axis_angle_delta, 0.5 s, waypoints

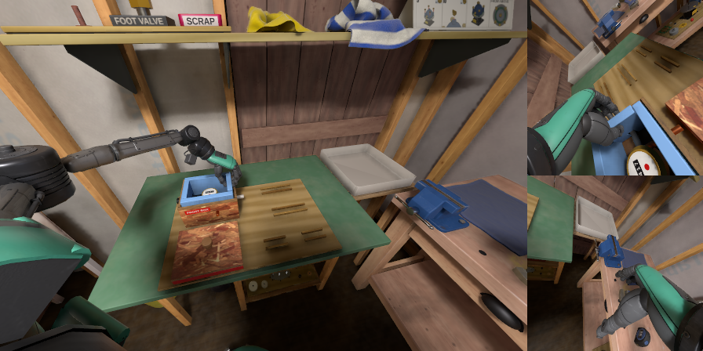R 397 -417 275, 0 0 -100, 100 0 0, 96, tips 15 -12 123, 21 106 124, 4 106 125, -13 107 122, -28 104 102. L 515 341 135, -1 0 -100, -51 86 1, 14, tips 15 -33 124, 21 -62 125, 4 -62 124, -12 -61 122, -27 -61 110. Base. Camera 91 31 570, 73 29 -62, 36 -93 -1

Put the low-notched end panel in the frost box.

right position: 0.1 0.0 0.0
left position: 0.1 0.0 -0.2; rotation: 0.91 0.42 0.04 0.5; gripper: 1.7; thumb: 0.0 0.1 0.0; index: 0.1 -0.1 0.0; middle: 0.0 -0.2 0.0; ring: 0.0 -0.2 0.0; little: 0.0 -0.2 0.0
base: 0.0 0.0 0.0
